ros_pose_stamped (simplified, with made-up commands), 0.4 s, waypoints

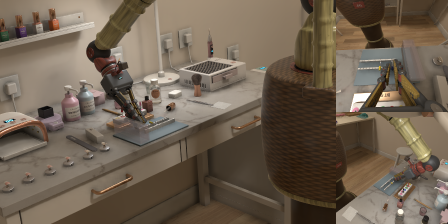R 619 87 41, -66 16 -74, 24 97 0, 11. Camera -447 1439 676, 54 -77 -34, -83 -55 -7
pose: {position: {x: 0.6191, y: 0.0875, z: 0.0410}, orientation: {x: -0.111, y: -0.925, z: -0.044, w: 0.361}}
gripper: {position: 0.0107}

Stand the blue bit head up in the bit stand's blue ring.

pose: {position: {x: 0.6197, y: 0.0878, z: 0.0361}, orientation: {x: -0.113, y: -0.925, z: -0.046, w: 0.359}}
gripper: {position: 0.0075}
